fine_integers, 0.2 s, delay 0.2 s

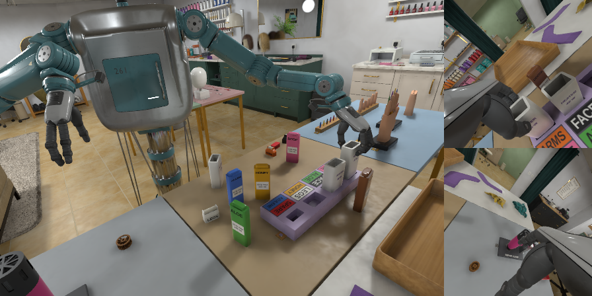R 462 -97 1100, 0 0 -100, 100 0 0, 96, tips 15 -12 123, 21 106 124, 4 106 125. L 399 684 937, 1 0 -100, -87 -50 -1, 33, tips 15 -23 124, 22 -71 125, 4 -71 125. Base. Camera 1006 219 1316, -89 7 -45, 12 99 -10
46231,-9714,110036,-22211,-22212,14,9600,1502,-1200,12308,2122,10562,12426,404,10631,12533,39941,68394,93666,-27139,15680,-43,3282,1534,-2301,12421,2155,-7065,12494,415,-7101,12505,0,0,0

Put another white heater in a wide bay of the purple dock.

46230,-9721,110041,-22211,-22213,11,9600,1500,-1198,12309,2123,10560,12426,403,10630,12534,39937,68430,91279,-27135,15680,-41,1805,1647,-4030,11976,2108,-5908,12206,421,-6435,12320,-19,12,1
